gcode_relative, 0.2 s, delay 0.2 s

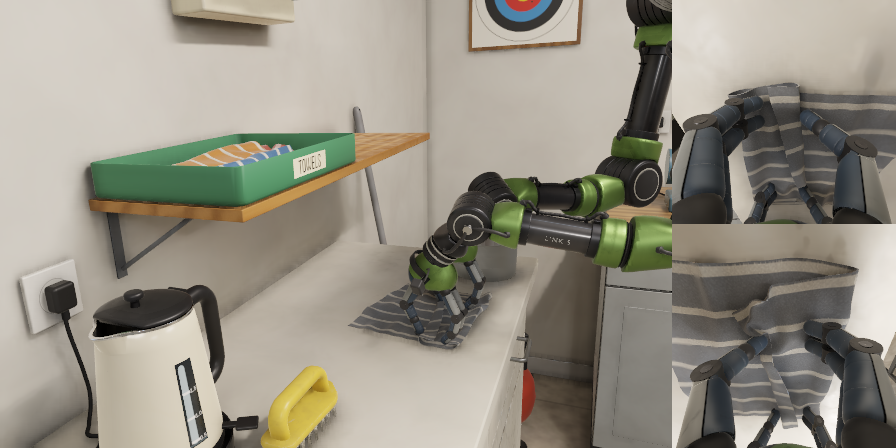R 437 84 17, 1 0 -100, -100 -2 -1, 40, tips 0 -27 144, 12 29 146, -12 30 146. L 437 242 18, 1 0 -100, 99 -15 1, 39, tips 0 26 144, 12 -31 146, -12 -29 146. Base. Camera 162 1137 482, 44 -86 -26, -89 -45 -5

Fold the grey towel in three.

T1 G91 G1 X0.3 Y0.3 Z0.0 A0.0 B0.2 C0.0 S0.0
T1 M100 (thumb) 0.0 -4.8 5.6
T1 M100 (index) 0.0 1.9 3.1
T1 M100 (middle) 0.0 2.4 3.4
T2 G91 G1 X0.6 Y-0.1 Z0.0 A0.1 B0.1 C0.0 S0.0
T2 M100 (thumb) 0.0 5.6 6.1
T2 M100 (index) 0.0 -2.4 3.1
T2 M100 (middle) 0.0 -2.9 3.1
